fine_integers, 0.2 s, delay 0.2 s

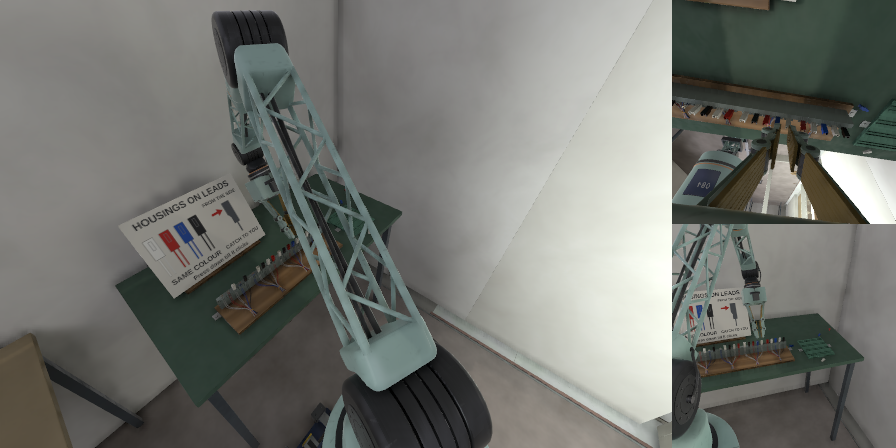R 671 -340 122, -54 -1 -84, 2 -100 0, 14. Camera 35 145 820, 49 -58 -65, -76 -64 0
67123,-34003,12235,30101,382,-8794,1397

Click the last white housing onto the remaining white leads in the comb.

62551,-42936,13287,31436,2926,-4530,3398
